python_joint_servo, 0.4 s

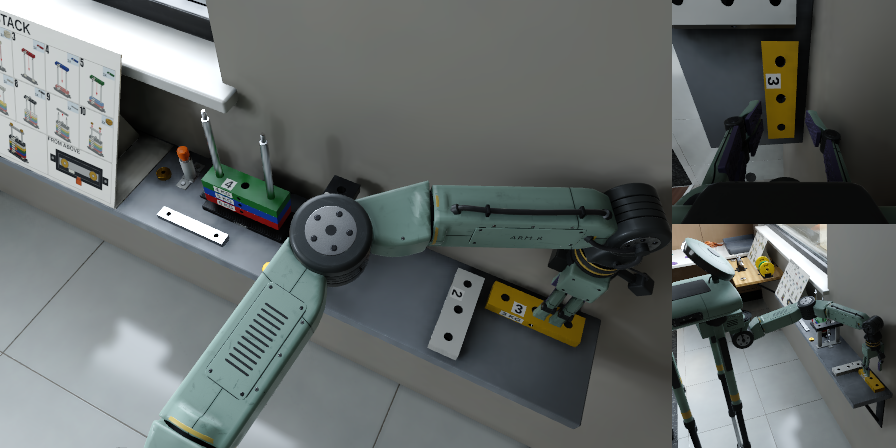R joints 9 105 95 66 -101 -90 -155, 716 -426 81, 8 -1 -100, 98 -16 8, 56. Torso joints 598. Base. Camera 262 -176 806, 54 15 -83, 30 -95 2
arm.servo_j([0.151, 1.829, 1.655, 1.147, -1.771, -1.570, -2.701])
arm.gripper.move(0.056)
torso.move(0.598)
base.move(0.000, 0.000, 0.000)

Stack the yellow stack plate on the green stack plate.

arm.servo_j([0.138, 1.794, 1.665, 1.179, -1.742, -1.539, -2.719])
